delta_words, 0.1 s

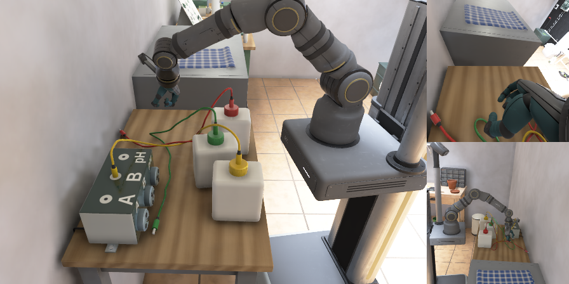R -161 480 888, -50 86 -6, 59 39 71, 15, tips 14 20 90, 14 59 91, 5 36 63. Base. Camera 591, 0 57 82, 100 -1 0

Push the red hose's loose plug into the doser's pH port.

R left 40 down 19 near 2 tipaway 9 ccw 6 tipleft 2 close 1t500500499i500500500m500500500
